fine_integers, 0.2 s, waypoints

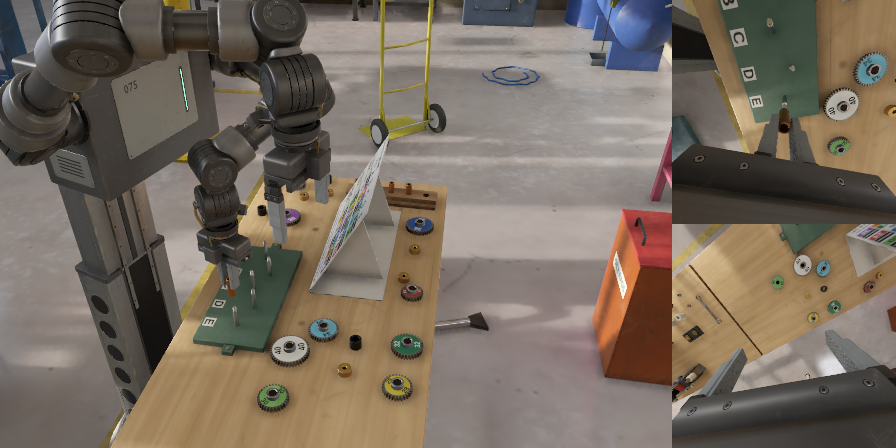R 602 -197 474, 0 0 -100, 0 100 0, 110. L 323 -77 147, 0 0 -100, 100 -7 0, 16. Base. Camera 1039 -846 988, -42 71 -56, 87 49 -2
60168,-19674,47356,3,31414,3,11000,32307,-7718,14699,23007,21355,-10,1555,0,0,0

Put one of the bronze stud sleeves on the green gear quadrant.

60159,-19673,47359,2,31412,2,11000,32326,-7730,13485,23008,21356,-7,0,-1,0,1
